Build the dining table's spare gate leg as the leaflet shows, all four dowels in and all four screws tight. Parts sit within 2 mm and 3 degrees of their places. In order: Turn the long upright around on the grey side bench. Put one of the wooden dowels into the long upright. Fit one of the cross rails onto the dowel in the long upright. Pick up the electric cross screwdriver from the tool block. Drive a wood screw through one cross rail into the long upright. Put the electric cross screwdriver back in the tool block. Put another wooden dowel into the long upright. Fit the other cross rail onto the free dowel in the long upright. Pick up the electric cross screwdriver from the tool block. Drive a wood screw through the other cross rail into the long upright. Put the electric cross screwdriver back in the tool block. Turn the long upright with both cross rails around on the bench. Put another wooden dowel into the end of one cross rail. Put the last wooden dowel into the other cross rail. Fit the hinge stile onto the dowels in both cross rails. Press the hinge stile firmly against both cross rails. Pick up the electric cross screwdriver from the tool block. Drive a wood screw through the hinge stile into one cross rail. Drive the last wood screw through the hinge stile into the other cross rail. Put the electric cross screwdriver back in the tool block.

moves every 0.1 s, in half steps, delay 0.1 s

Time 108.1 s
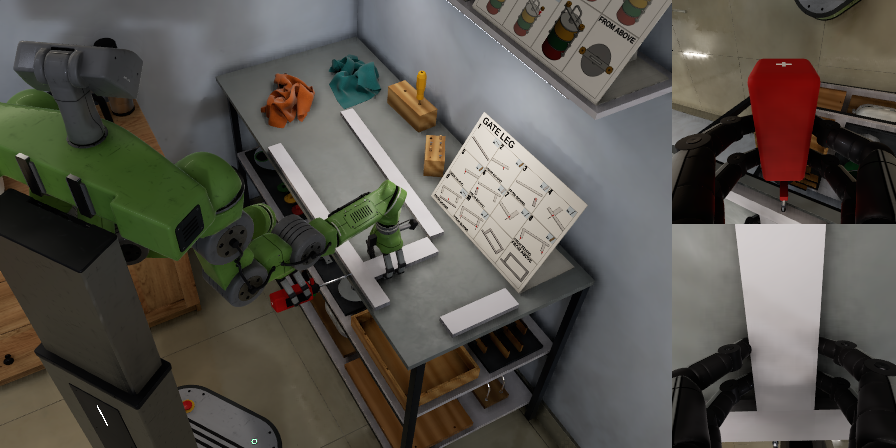C547 R529865554501600500545500411052t520466645i518535645m482535645r482466645e474784502 L470864528536591480457535584034t520524644i518474644m482475644r482525645e373801520

R485514492 L517490509
L522492512
R486514491 L526492514
L529492514
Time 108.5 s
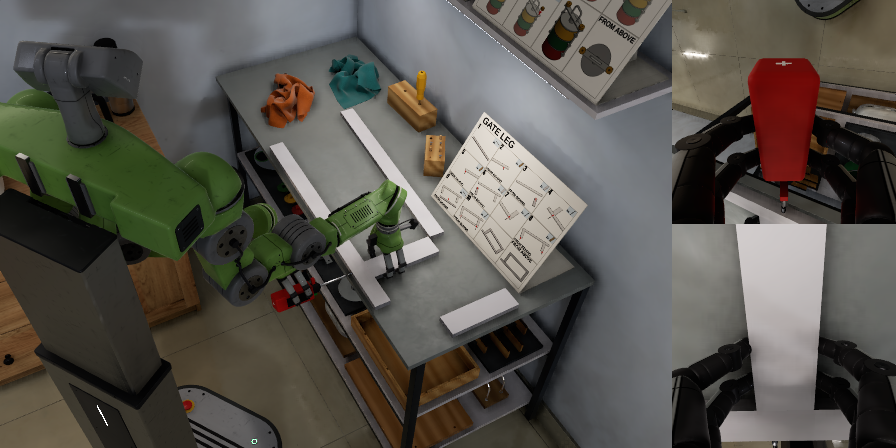C547 R529865555501600501544500410052t520466645i518535645m482534645r482466645e474784502 L470865529536591480457535583034t520524644i518474644m482475644r482525645e374800521

L528490512
hold
R476514486
L521486508
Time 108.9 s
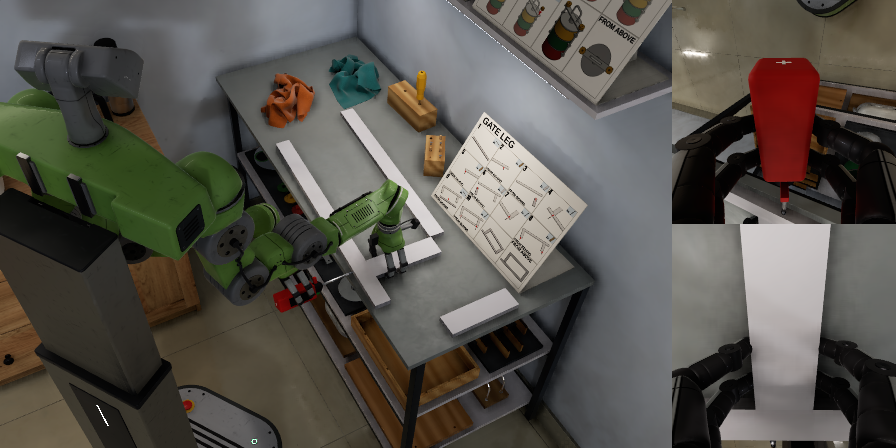C547 R530865555502600501544501410052t521467645i518535645m482534645r482466645e475784502 L472866529536591480457535583034t520524644i518474644m482475644r482526645e375801521

L521486508
Rt497546476i500436458m500437458
L521486508
hold
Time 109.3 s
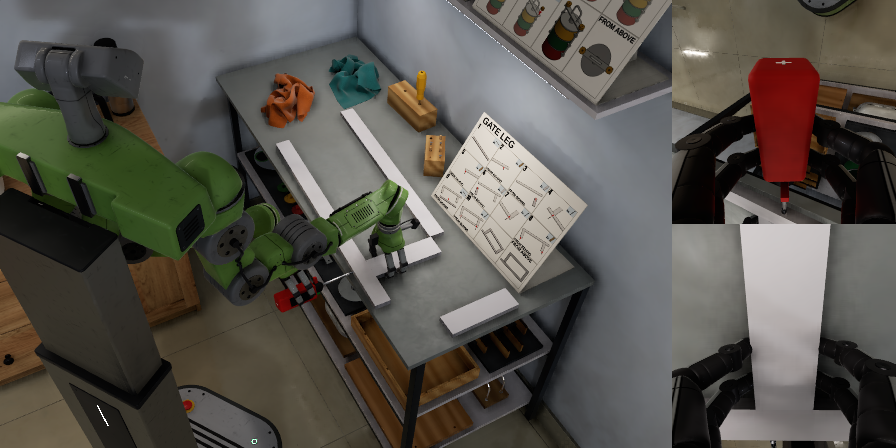C547 R530865555502600502544501410052t518467645i518535645m482534645r482466645e475784502 L472866529536591480457535583034t520524644i518474644m482475644r482526645e375800521

L521486511
hold
hold
L521486508
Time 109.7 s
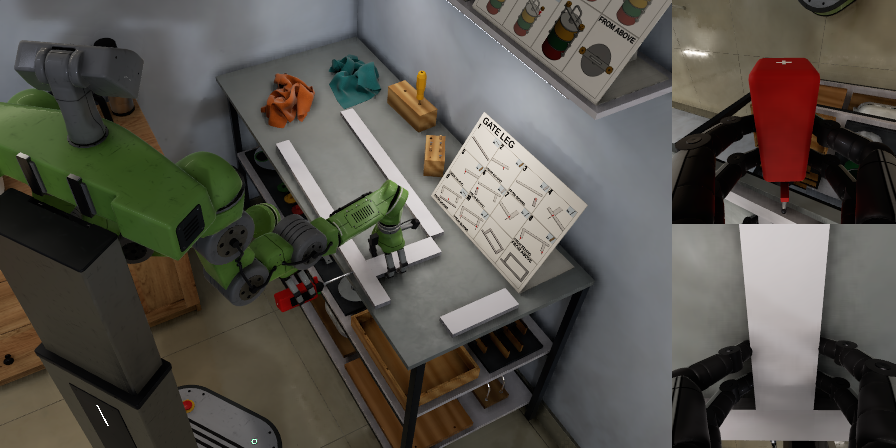C547 R530865555502600502543501410052t518467645i518535645m482534645r482466645e475784502 L473865530536591480457535583034t520524644i518474644m482475644r482526645e376800521

L521486508
L521486508
hold
L519486509
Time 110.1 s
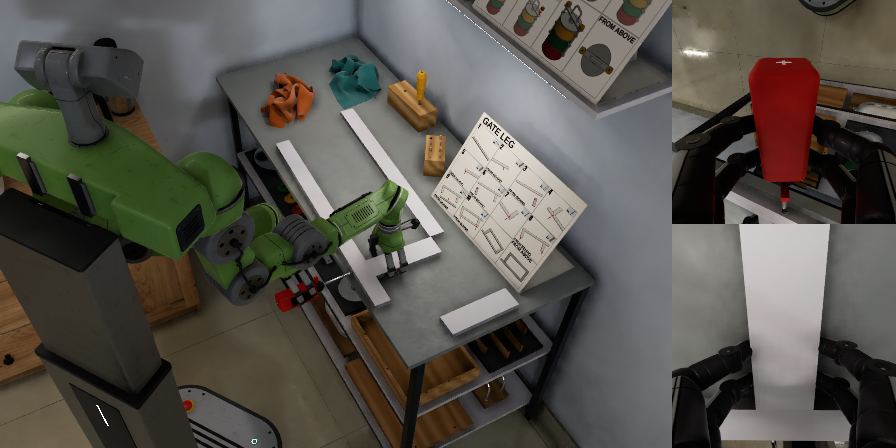C547 R530865555502600502543501410052t518467645i518535645m482534645r482466645e475784502 L473865530536591480457535583034t520524644i518474644m482476644r482526645e376800522

L521486511
L522486509
L522486509
hold
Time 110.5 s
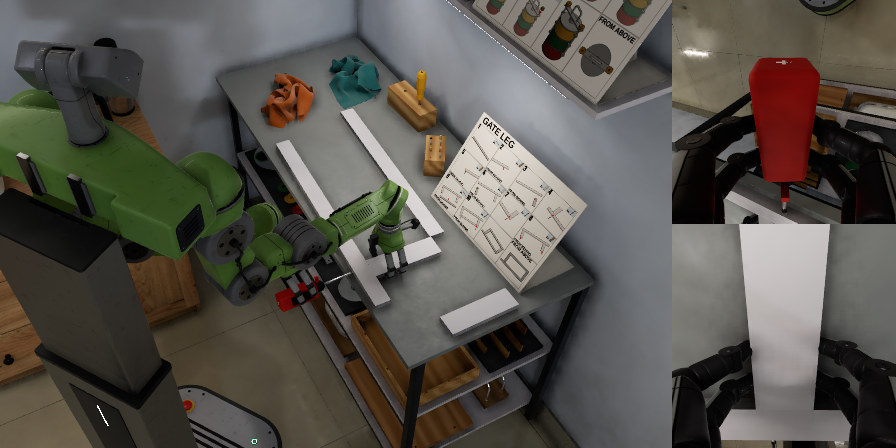C547 R530865555502600502543501410052t518467645i518535645m482534645r482466645e475784502 L473865530536591480457535583034t520524644i518474644m482476644r482526645e376800522

hold
hold
hold
L519486509
